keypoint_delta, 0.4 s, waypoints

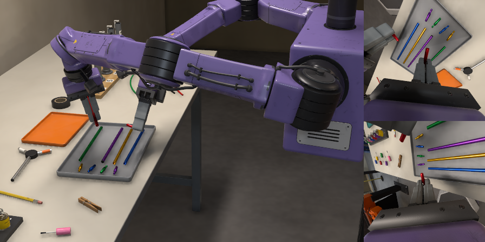R -127 612 1232, -27 79 -55, 1 58 82, 7. L -245 583 1244, 16 97 16, -94 20 -27, 7. Camera 712, -1 44 90, 100 2 0

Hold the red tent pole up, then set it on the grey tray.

R494499501500505505500497495 L519514459502476574475469585
